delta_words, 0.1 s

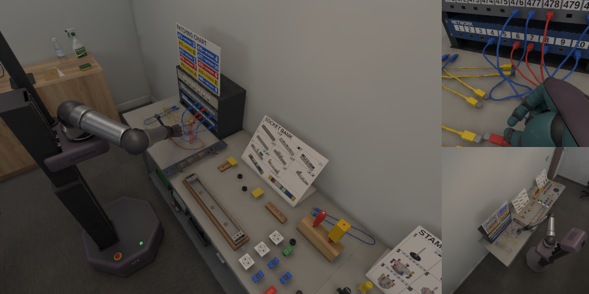R -286 980 1116, -39 79 47, 77 0 64, 0, tips 15 38 124, 16 56 126, 6 43 74, -10 40 66, -21 39 60. Base. Camera 1842, 2 70 71, 100 -2 0

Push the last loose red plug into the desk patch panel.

R right 2 down 24 near 3 tipaway 0t500500500i500499500m500500499r500500499l500500500 B500500500
